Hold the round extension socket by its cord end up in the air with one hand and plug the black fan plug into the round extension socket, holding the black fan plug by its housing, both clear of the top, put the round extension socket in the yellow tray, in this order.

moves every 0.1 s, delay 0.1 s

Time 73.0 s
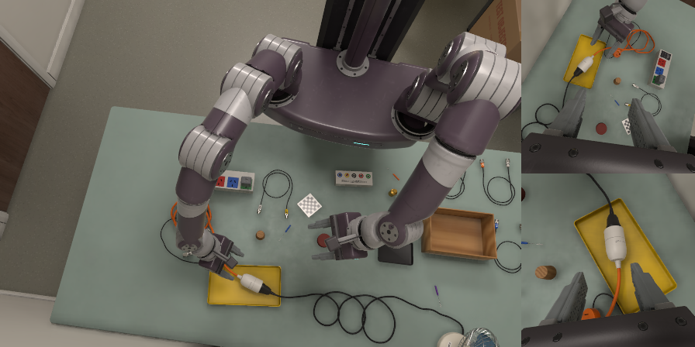C571 R479769272543586473461491408062e472660319 L530711281444583499491494599060e584617328

R490467530502499500500
R491471526
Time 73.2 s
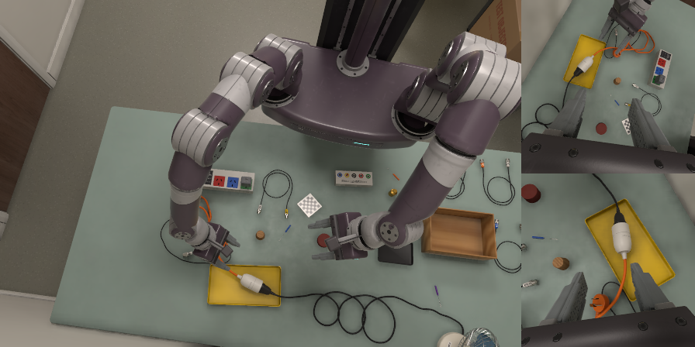C571 R476761278543586474462491408062e470652324 L530711281444583499491494599060e584617328

R494478518
R496485512
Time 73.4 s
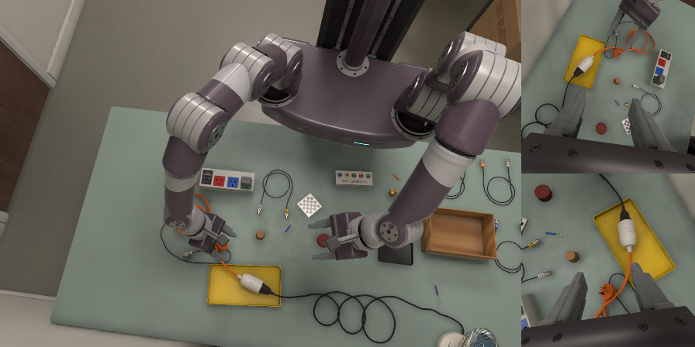C571 R474755284543587474462491408062e469646328 L530711281444583499491494599060e584617328

R499493506
hold
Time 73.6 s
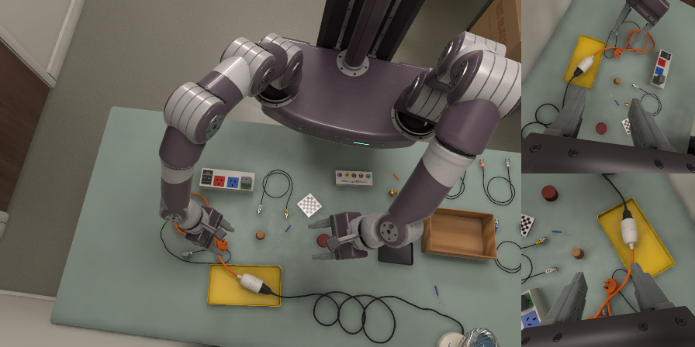C571 R473752286543587475462492408062e469643330 L530711281444583499491494599060e584617328

R501499501
hold
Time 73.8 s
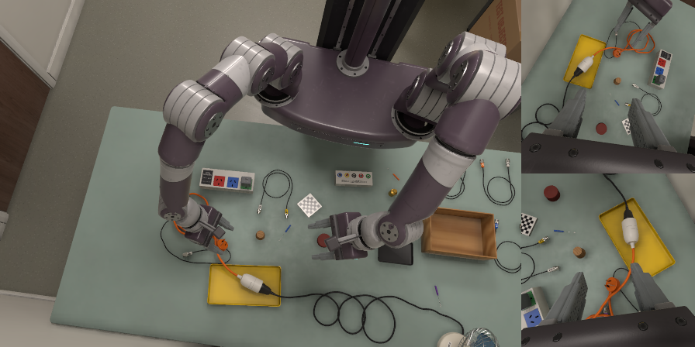C571 R473752287543587475462492408062e469643331 L530711280444583499490494599060e584617328

hold
hold
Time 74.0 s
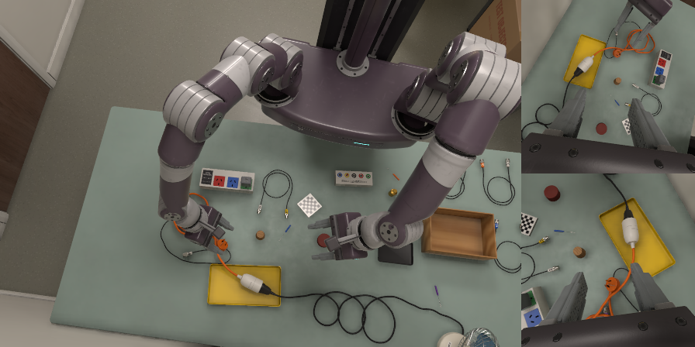C571 R473752287543587475463492408062e469642331 L530711280444583499490494599060e584617328

hold
hold
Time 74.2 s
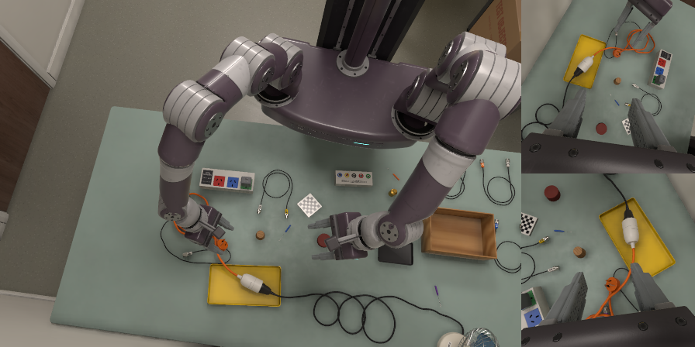C571 R473752287543587475463492408062e469642331 L530711281444583499490495599060e584617328

hold
hold
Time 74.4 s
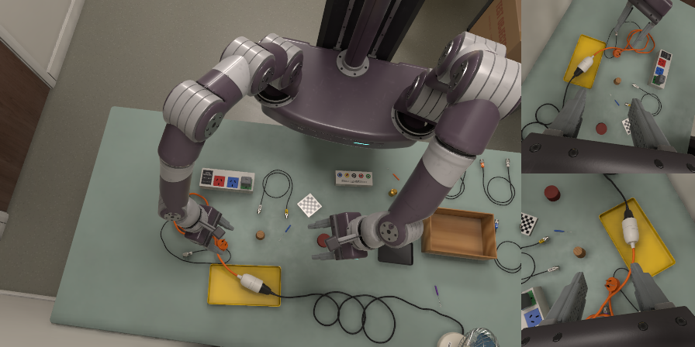C571 R473752287543587475463492408062e469642331 L530711281444583499490494599060e584617328

hold
hold
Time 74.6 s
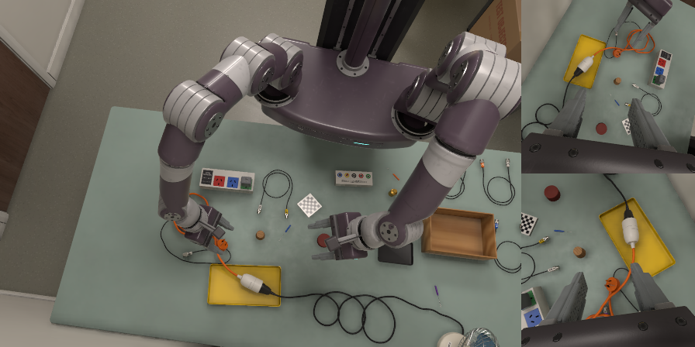C571 R473752287543587475463492408062e469642331 L530711281444583499490494599060e584617328

done
